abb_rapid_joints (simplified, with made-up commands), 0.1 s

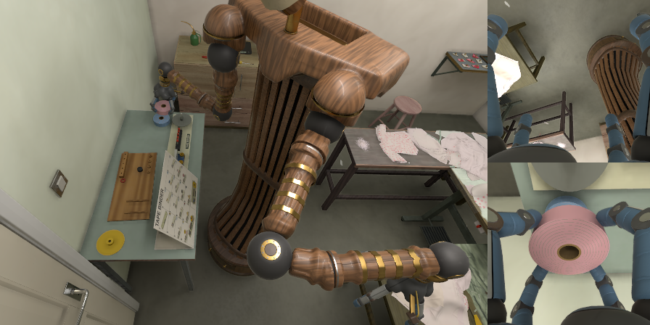R joints -30 -17 111 100 22 -98 -78, 89 -781 142, 12 -12 -99, 99 4 12, 103, tips 0 -61 178, 62 0 179, 0 62 178, -61 0 179. L joints 14 83 87 125 -86 -97 21, 218 690 474, 0 0 -100, 94 -34 0, 195, tips 0 110 179, 110 0 179, 0 -110 179, -110 0 179. Torso joints 629. Base. Camera 734 451 1339, -48 -38 -79, -71 70 10
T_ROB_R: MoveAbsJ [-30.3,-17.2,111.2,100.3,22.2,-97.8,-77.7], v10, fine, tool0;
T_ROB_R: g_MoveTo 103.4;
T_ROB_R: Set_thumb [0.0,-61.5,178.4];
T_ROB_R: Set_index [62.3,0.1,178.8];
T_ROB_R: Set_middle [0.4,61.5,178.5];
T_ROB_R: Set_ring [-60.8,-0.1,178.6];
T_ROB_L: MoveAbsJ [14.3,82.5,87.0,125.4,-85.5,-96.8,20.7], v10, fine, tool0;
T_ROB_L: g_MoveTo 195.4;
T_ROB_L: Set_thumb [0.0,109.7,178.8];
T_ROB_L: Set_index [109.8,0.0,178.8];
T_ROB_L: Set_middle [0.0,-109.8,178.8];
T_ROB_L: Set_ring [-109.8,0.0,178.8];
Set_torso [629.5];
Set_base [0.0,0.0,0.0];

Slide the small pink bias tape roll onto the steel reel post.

T_ROB_R: MoveAbsJ [-20.3,-12.0,108.8,105.0,18.4,-101.8,-85.0], v400, fine, tool0;
T_ROB_R: g_MoveTo 88.4;
T_ROB_R: Set_thumb [0.0,-48.4,175.7];
T_ROB_R: Set_index [43.1,0.0,174.9];
T_ROB_R: Set_middle [0.4,43.8,174.7];
T_ROB_R: Set_ring [-42.9,-0.1,174.7];
T_ROB_L: MoveAbsJ [14.3,82.5,86.9,125.4,-85.7,-96.9,20.8], v10, fine, tool0;
Set_base [0.0,-0.1,0.0];
